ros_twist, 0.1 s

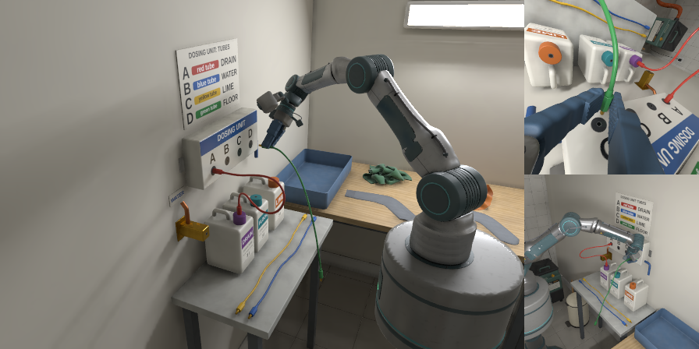R 671 -248 1199, 28 55 -79, -1 82 57, 14. Base. Camera 82 971 1712, 41 -81 -43, -90 -44 -1

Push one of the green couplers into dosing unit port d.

twist: {linear: {x: 0.100, y: 0.007, z: 0.007}, angular: {x: 0.01, y: -0.01, z: 0.09}}
gripper: {position: 0.000}
cmd_vel: {linear: {x: 0.000, y: 0.000}, angular: {z: 0.00}}
